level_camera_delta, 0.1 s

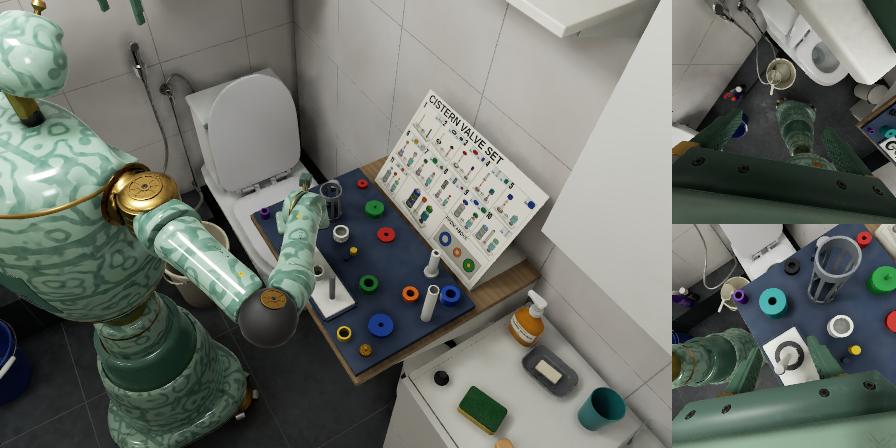R -75 998 761, -9 88 46, 98 0 19, 63. L -529 723 1226, 0 100 0, 87 0 -50, 110. Base. Camera 1115, 1 79 61, 100 -1 0

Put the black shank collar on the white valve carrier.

R501464532500543500496 L500500501 B500500500
